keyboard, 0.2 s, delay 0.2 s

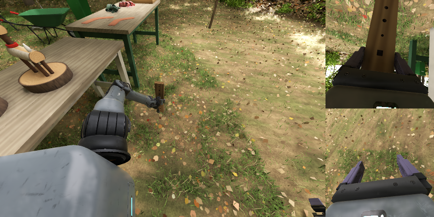R 580 536 -74, 71 64 29, 27 13 -95, 94. L -30 821 752, 14 61 78, -98 -1 18, 82. Base. Head 80 52. Camera 1146, 0 79 61, 100 0 0

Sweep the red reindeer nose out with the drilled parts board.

L> f5 w1 x10
